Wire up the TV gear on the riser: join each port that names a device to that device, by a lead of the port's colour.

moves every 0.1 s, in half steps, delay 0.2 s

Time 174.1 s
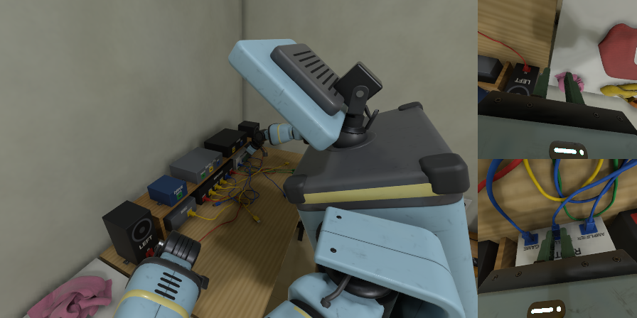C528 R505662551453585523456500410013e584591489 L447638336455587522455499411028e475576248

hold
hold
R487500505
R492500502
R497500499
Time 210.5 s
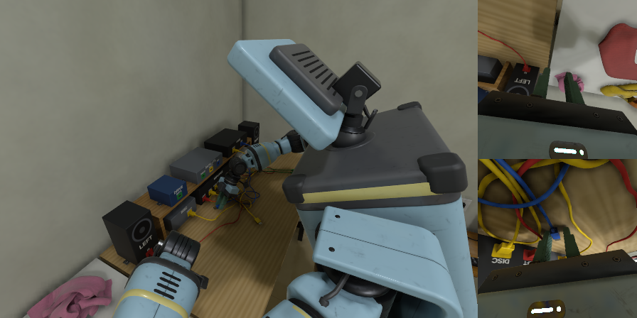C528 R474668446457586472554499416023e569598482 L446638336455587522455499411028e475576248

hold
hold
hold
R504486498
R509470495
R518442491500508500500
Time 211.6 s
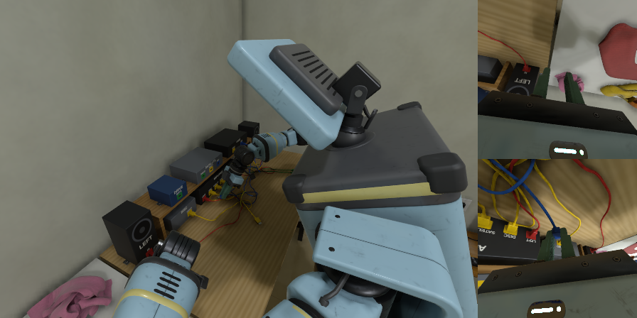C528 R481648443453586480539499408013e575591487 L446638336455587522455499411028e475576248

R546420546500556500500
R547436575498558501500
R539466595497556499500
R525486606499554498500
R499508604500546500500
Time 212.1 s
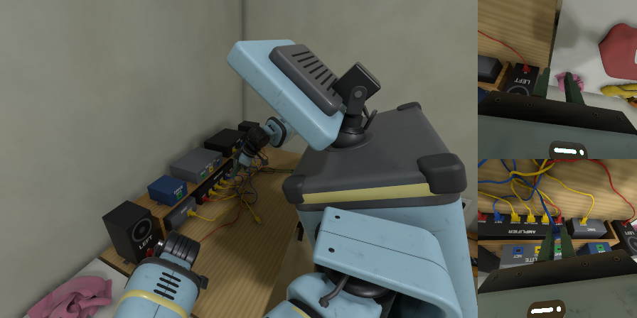C528 R493626455449586504490499401013e586581491 L446638336455587522455499411028e475576248

R473524592502536499500e486502498
R457528566502522499500
R455522543501512502500
R464516523
R477510512
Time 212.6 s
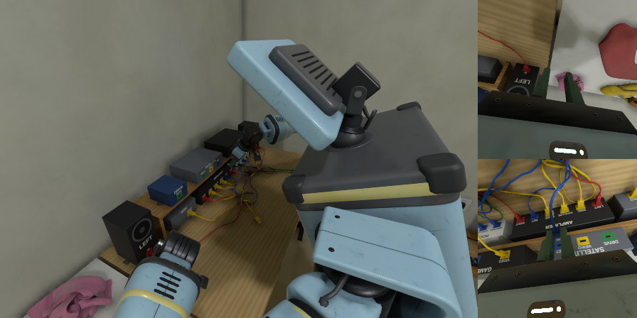C528 R488630479454586521457499410013e588581491 L446638336455587522455499411028e475576248

hold
R496502500
hold
R500500500
hold
R494500505
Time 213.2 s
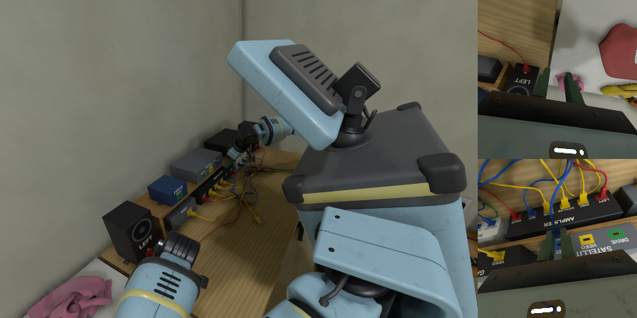C528 R483632481453586521456499410013e584582490 L446638336455587522455499411028e475576248

R488500511
R486500512
R488498511
R488498508
R488500508
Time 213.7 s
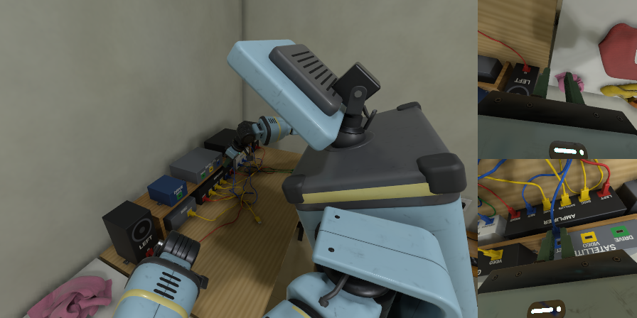C528 R481632483453586521457498410013e582583490 L446638336455587522455499411028e475576248

R490500507502500499500
R492500506
R491500505
R491500505
R489500505
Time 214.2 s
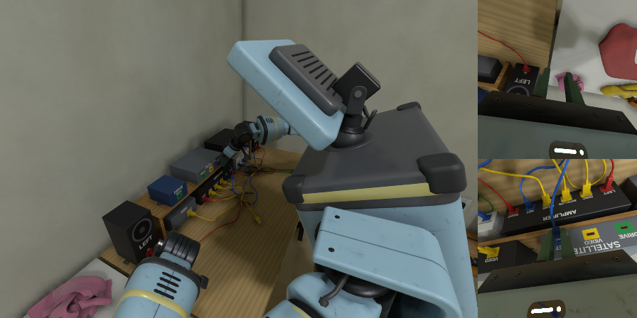C528 R478632485454586522456499410013e580583490 L446638336455587522455499411028e475576248

R489500505
R491500505
R491498505501500502500
R489498505
R488498506
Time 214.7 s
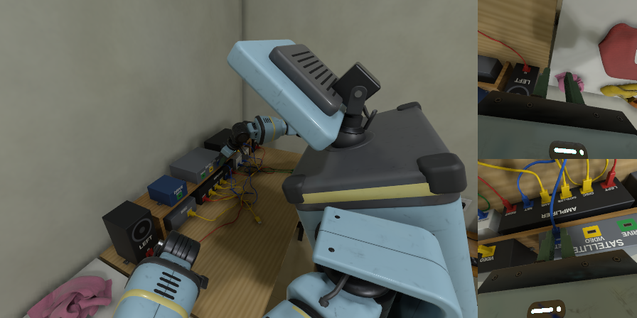C528 R476632486454586522456499410013e577583489 L446638336455587522455499411028e475576248

R488498506
R486498507
R482498509
R480498510
hold
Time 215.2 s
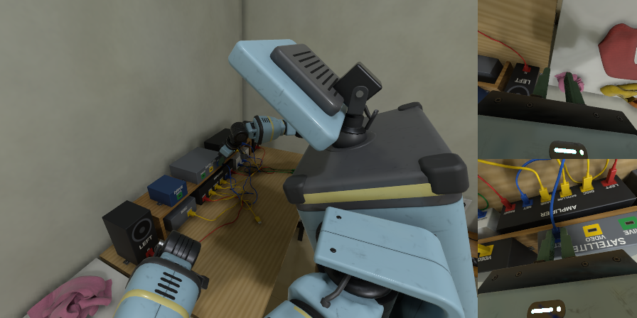C528 R474632487454586521456499410013e576583488 L447638336455587522455499411028e475576248

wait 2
R489498505
R495498503
R498498501e508494503
R504498498e506492504
hold
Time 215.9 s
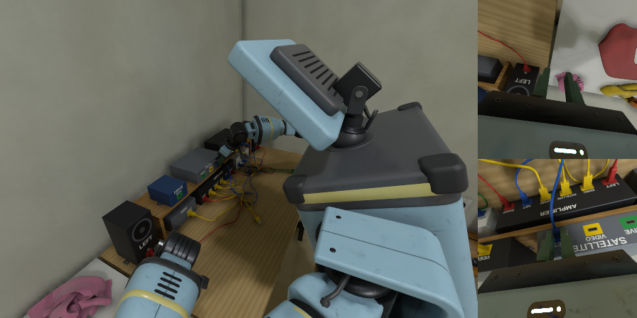C528 R474632487454586522456499410013e575583488 L446638336455587522455499411028e475576248

hold
hold
hold
R502500499
hold
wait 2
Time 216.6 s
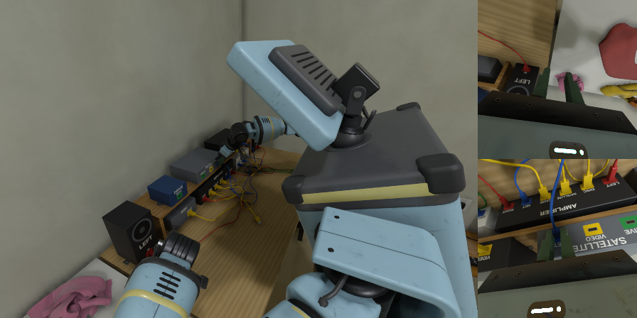C528 R474632487453585522456499410013e576582489 L446638336455587522455499411028e475576248

R500500500500500500500
hold
hold
hold
R500500500500500500516
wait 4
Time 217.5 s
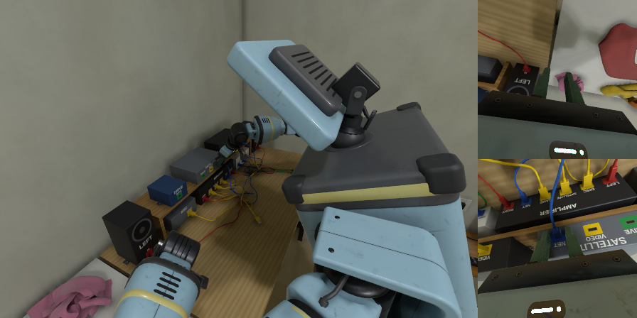C528 R474632487453585522457499410029e576582489 L446638336455587522455499411028e475576248

R507494496
R518482491
R539472480500496500500
R562464468499486498500
R577472457499466498500
R583490447500442500506
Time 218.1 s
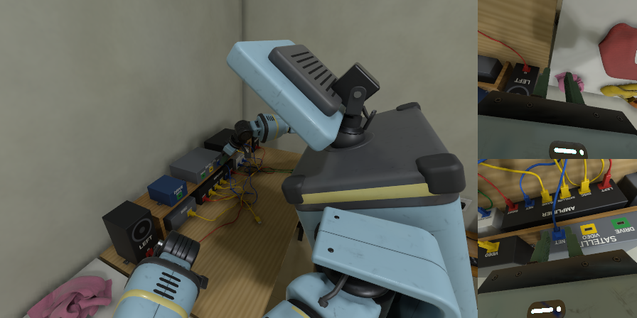C528 R480628484452585521459499409029e580581490 L446638336455587522455499411028e475576248

R574508438499428498500
R558514433497422499500
R544520431497420499500e540494500
R537522432499420498500
R532522435500422500500
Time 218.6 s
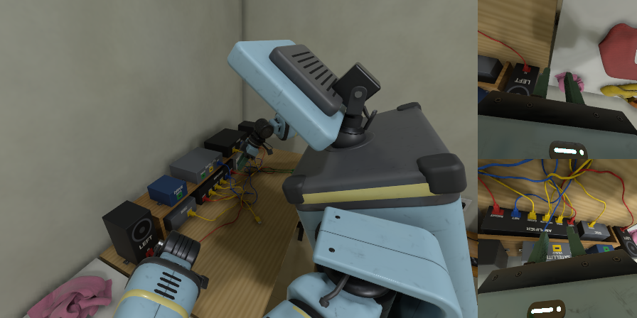C528 R499627468449586491516499401035e601579492 L446638336455587522455499411028e475576248

R530524435498420501500
R528522436500420500500
R528522436500422500500
R528522436500422500500e459512498
R528524436500422500500e449512497
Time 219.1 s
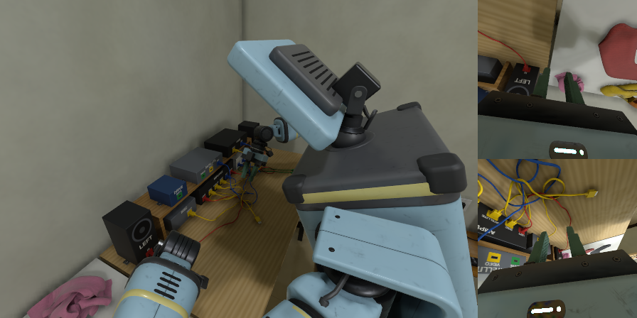C528 R508633451468586460578500438035e601581492 L446638336455587522455499411028e475576248

R528528436500422500500
R530534435502422499500
R530546440502424499500
R527562446500426500500
R520568461500438500500e443532480
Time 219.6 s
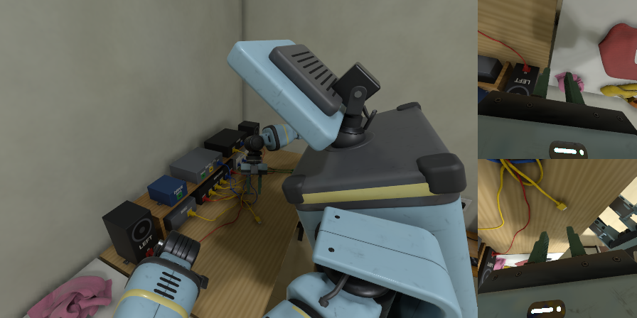C528 R516641433503586449600500506035e588586491 L446638336455587522455499411028e475576248

R510564479501456502500e455524482
R503552492501474502500
R501534497500490500500
R500518500500498500500
hold
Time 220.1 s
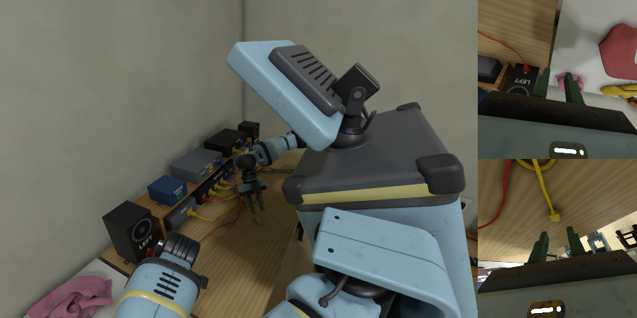C528 R520657426524586455588501548035e574594486 L446638336455587522455499411028e475576248

hold
hold
hold
R502508504
R501516506500502500500
R501522506500504500500
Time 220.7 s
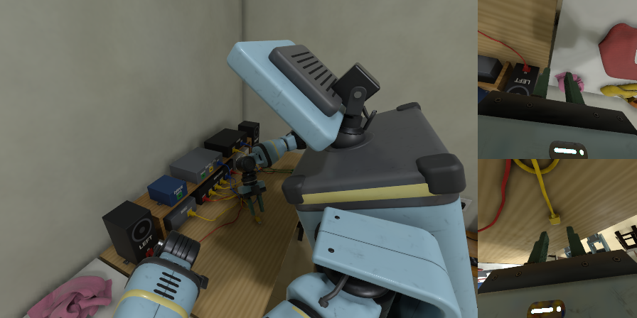C528 R520659426524586455588501548035e574595485 L446638336455587522455499411028e475576248

R500524504
R501522502
R500518500
R498512501
R500506500
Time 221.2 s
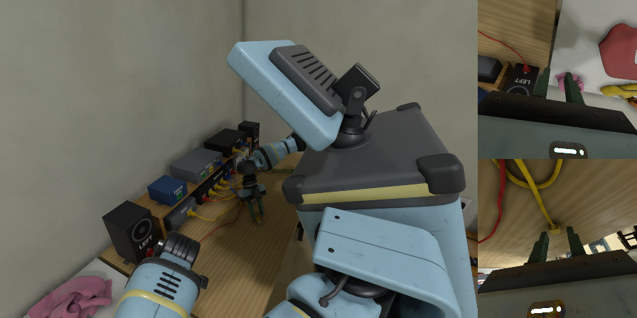C528 R520665427523586455589501546035e575597485 L446638336455587522455499411028e475576248

hold
R500500500500500500465
hold
hold
hold
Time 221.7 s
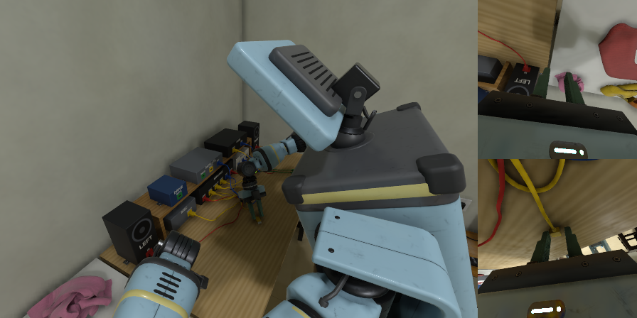C528 R520666427523586455589501546021e575598485 L446638336455587522455499411028e475576248

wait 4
R502500499
hold
hold
hold
R500486500
R498468501500504500500
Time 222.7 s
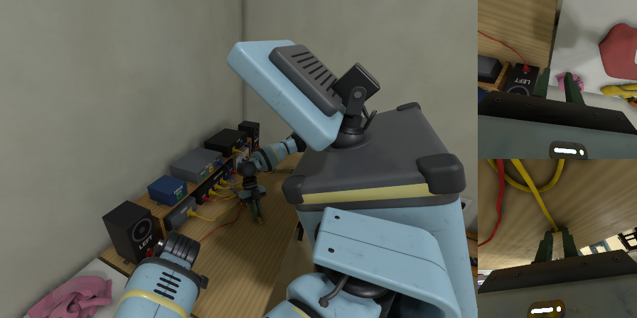C528 R520666427523586455589501546019e575598485 L446638336455587522455499411028e475576248

R489444510500522500500
R480428517500542500500e532462520
R471428523500560500500e542460521
R467438528497570499500e547468519
R464450531497574499500e550474515
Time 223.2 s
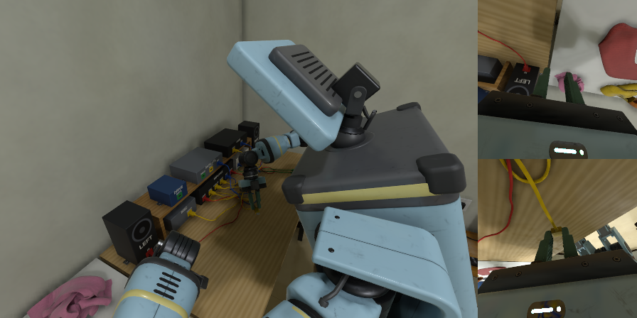C528 R517653430512586451597501526019e579593487 L446638336455587522455499411028e475576248

R464454531498576501500e548478511
R464460531500576500500e543478510
R466464531500576500500e533476508
R466462531498576501500e530482505
R467464532498574501500e520486503
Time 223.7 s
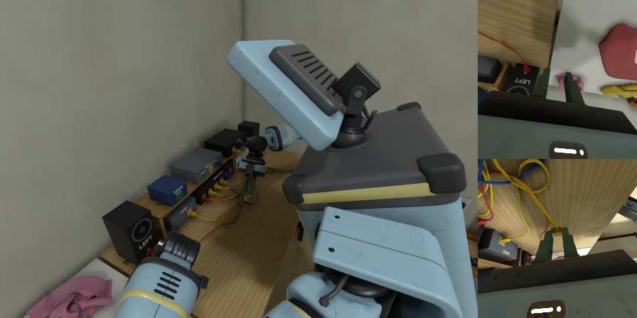C528 R507640438477586453590500457019e591586491 L446638336455587522455499411028e475576248

R467464532500576500500e511482504
R465466533500578500500
R464466536500576500500
R463468539499576503500
R463472546499578503500
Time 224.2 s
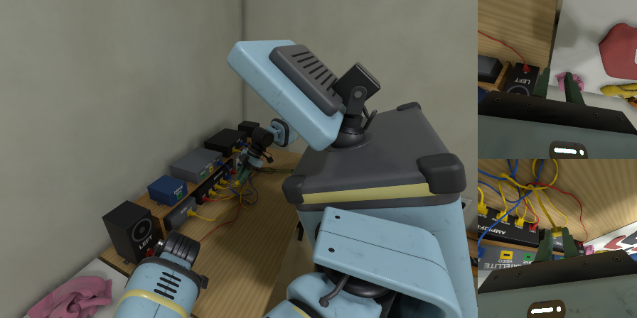C528 R498630447452585479540500408019e595581492 L446638336455587522455499411028e475576248

R463482550500576500500
R457500557500574500500
R451514558501568502500e440508488
R452520547501546502500
R455520534500524500500
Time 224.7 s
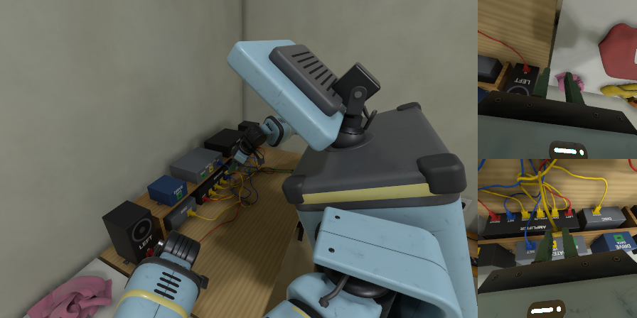C528 R487626460449585514472499404019e584582491 L446638336455587522455499411028e475576248

R466516522500510500500
R479508513
R491504505
hold
hold
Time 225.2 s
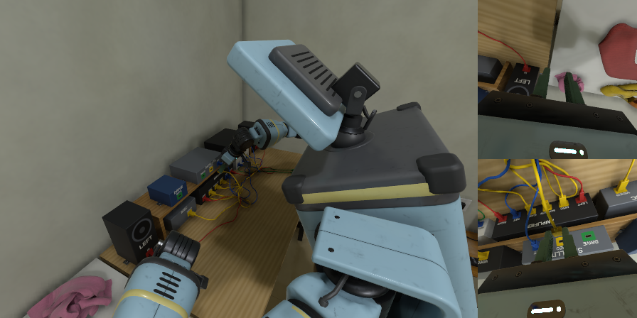C528 R478630468452585523456499410019e574584488 L446638336455587522455499411028e475576248

R500500500
R498500501
R493500504502500504500
R488502506504500507500
R486504507505500509500
R486502507505500511500
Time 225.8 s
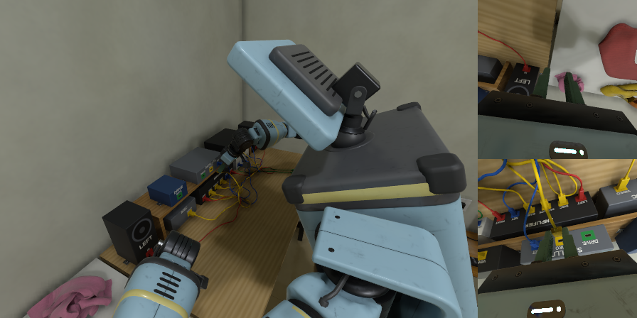C528 R477630468450584523456499410019e574584488 L446638336455587522455499411028e475576248

R486500507505500511500
R486502507505500511500
R488502506504500512500
R489502505503498510500
R489500505503498505500
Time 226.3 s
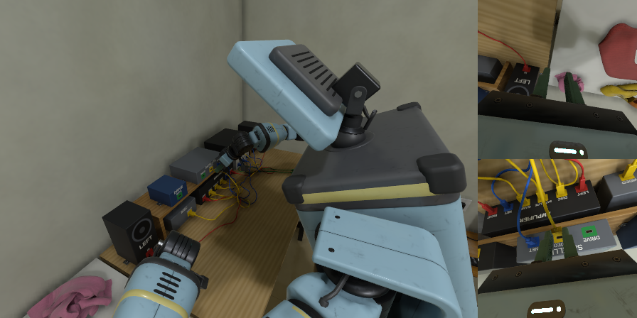C528 R473631470443577527456499410019e574586488 L446638336455587522455499411028e475576248

R489500505502500504500
R491500505
R491498505
R488498506
R486498507
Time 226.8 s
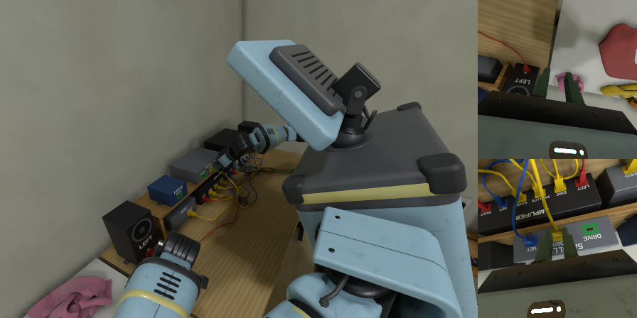C528 R471631471439575528457498410019e575587487 L446638336455587522455499411028e475576248

R482500509
R480500510
R479500513e487492497
R480500510e487492497
R478500514e489500496
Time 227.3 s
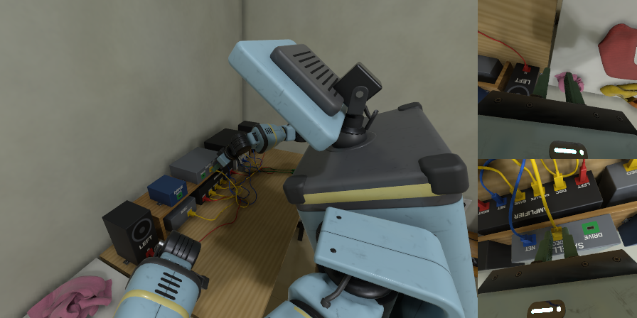C528 R469631472440575527457498410019e573587487 L447638336455587522455499411028e475576248

R474500515
R471500517
R471500517
R474500515
hold
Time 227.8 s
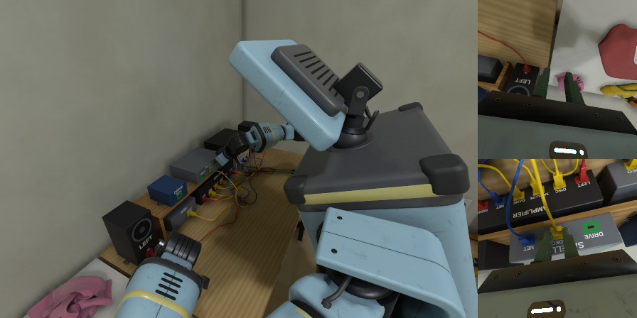C528 R468631472441576527457498410020e571586487 L447638335455587522455499411028e475576248

hold
R483500511
R490500507
R497500504
R502500499
R502500499
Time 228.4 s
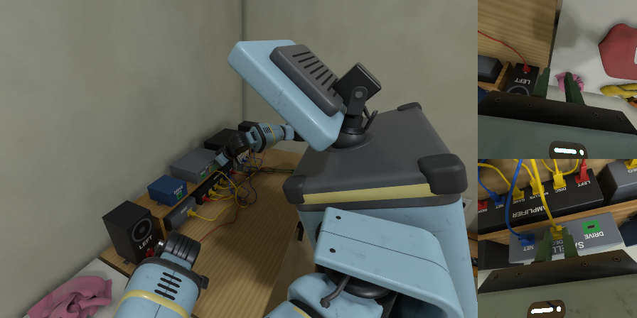C528 R468631472440575527457498410019e572586487 L446638336455587522455499411028e475576248

R502500499
hold
hold
R502500499499500498516
hold
hold
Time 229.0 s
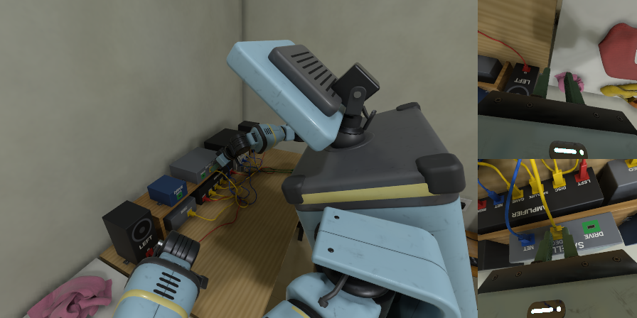C528 R468631472439574528457498410019e573587487 L446638336455587522455499411028e475576248

hold
R505496497
R515488495
R531476486500502500500
R554466473502506499500
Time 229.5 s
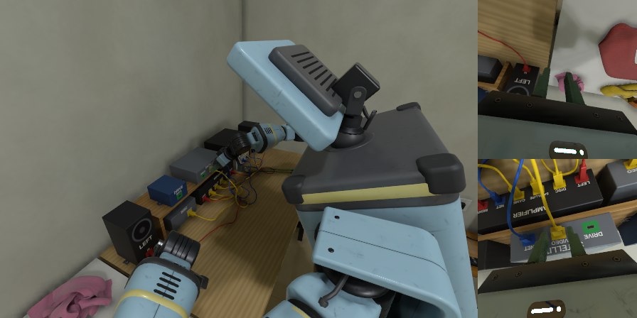C528 R469631472439575528457498410035e573587487 L446638336455587522455499411028e475576248

R575468467502518499500e530486511
R591484472499532498500e527490509
R601498492498544496496e526496507
R605508521498552496500
R602516547496560497500
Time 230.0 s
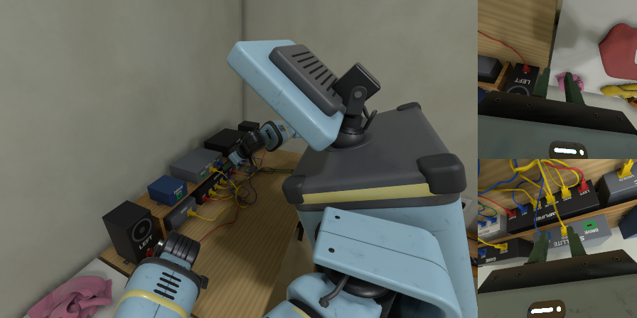C528 R487624465446575537442499419034e580584489 L446638336455587522455499411028e475576248

R598518560496566496500
R595518568496570496500
R593520569496574496500e534498505
R592520568495574498500e532498502
R589516565495574498500e535498503
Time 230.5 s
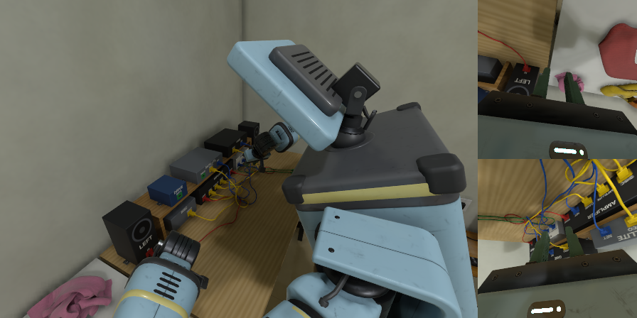C528 R514628480478579558406499465031e590585491 L446638336455587522455499411028e475576248

R586516564495574498500e535496503
R586516564496576500500
R586518564494576501500
R585516562495572503500
R587516561496570502500
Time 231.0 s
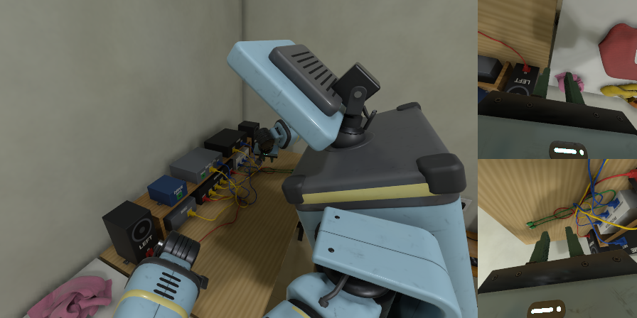C528 R538633498520582554406500535031e600584492 L446638336455587522455499411028e475576248

R585516562496570502500
R583516561497568504500
R583516561498564505500
R582520560498558505500
R581526558499554503500
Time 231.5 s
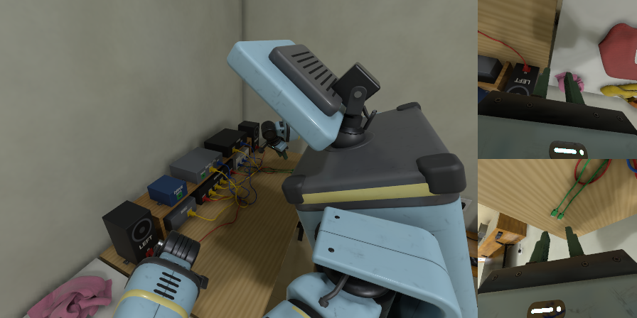C528 R561638515546585528448500585031e611582491 L446638336455587522455499411028e475576248

R571540552499550503500
R555558542500542504500
R537568528502532504500
R518564513501524502500e483514502
R504550504500514500500
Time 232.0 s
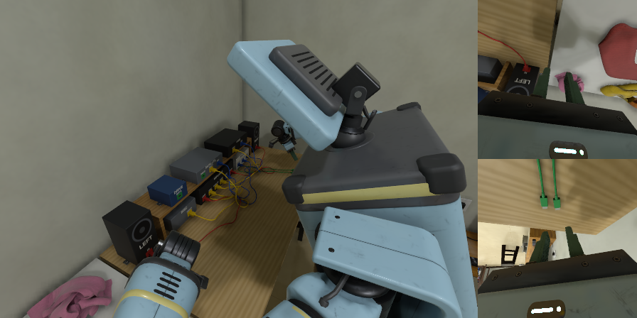C528 R580649529550587503492500600031e618582490 L446638336455587522455499411028e475576248

R499532503
R500518500501500502500
hold
R500500500
R500500500500500500500
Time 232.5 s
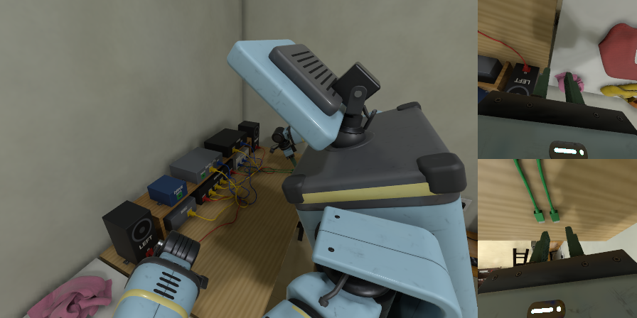C528 R581659530549587499502500600031e614585490 L446638336455587522455499411028e475576248

hold
R498506501500500500495
R496516502
R497526504500502500500
R497532504
R496530502500502500500
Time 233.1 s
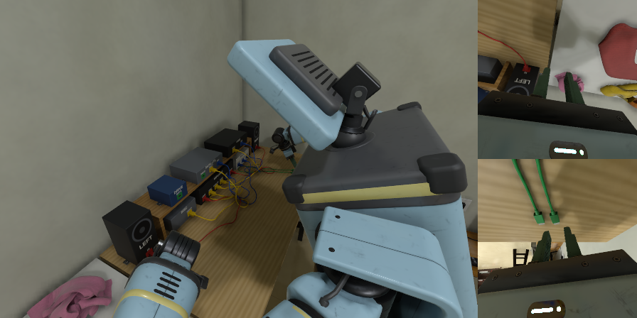C528 R581661530549587499502500600026e614586490 L446638336455587522455499411028e475576248

R498526501
R500518500
R500510500
R501504502
hold
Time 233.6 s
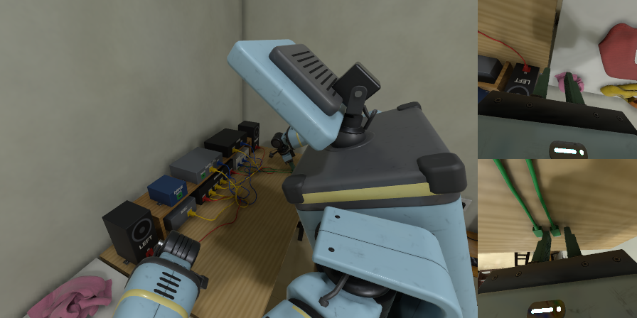C528 R580668530549587498503500600026e611589490 L446638336455587522455499411028e475576248

hold
R500500500500500500474
hold
hold
hold
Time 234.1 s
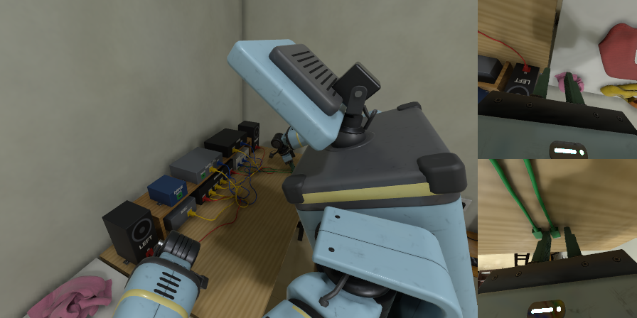C528 R580669531549587498503500600023e610590490 L446638336455587522455499411028e475576248

hold
hold
R499486498
R496470497500498500500
R485448488500490500500
R468434472500480500500
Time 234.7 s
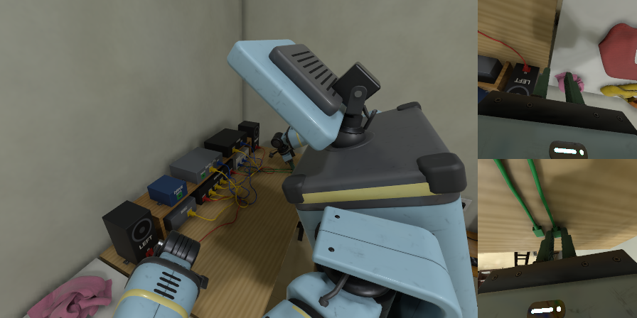C528 R580667531549587498503500600015e611589490 L446638336455587522455499411028e475576248

R451436455500468500500
R435450443499458498500
R428462438499452498500
R423470436499448498500e473500505
R422472434499444498500e469500505
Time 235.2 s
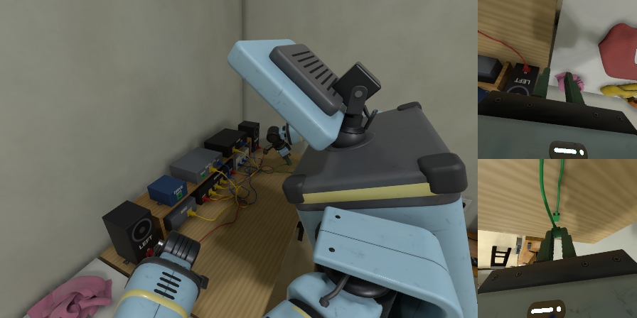C528 R568652520548587513475500597015e614584490 L446638336455587522455499411028e475576248

R421472432500440500500e466504504
R421472432500434500500e468506503
R422472434500432500500e461506502
R419472433500428500500
R418472431500426500500
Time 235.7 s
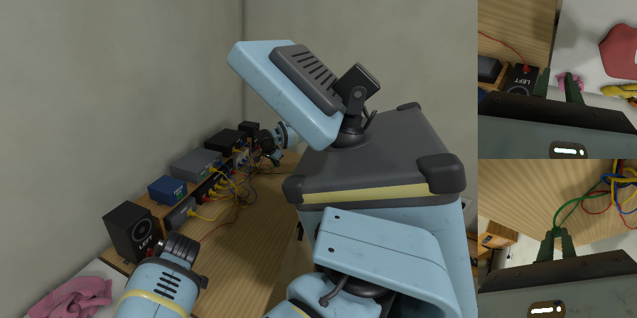C528 R547643501533587537426499567015e605585491 L446638336455587522455499411028e475576248

R418470431500426500500
R418470431500426500500
R417472430500426500500e454492498
R417472430500426500500
R415470429500426500500
